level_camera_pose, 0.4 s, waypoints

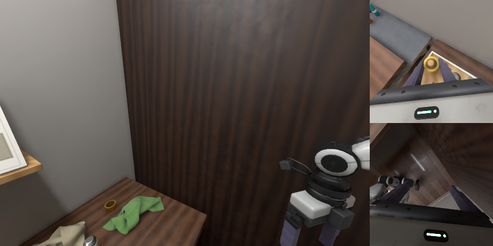R 313 398 252, 0 100 0, 97 0 25, 128. L -845 449 -365, -56 82 -12, -21 0 98, 48. Base. Head -14 14. Camera 1356, 0 25 97, 100 0 0
R578599313500600500597500525128 L289612159444582488479500598048 B500500500 E500500

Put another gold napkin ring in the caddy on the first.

L289615159444582488479500598030
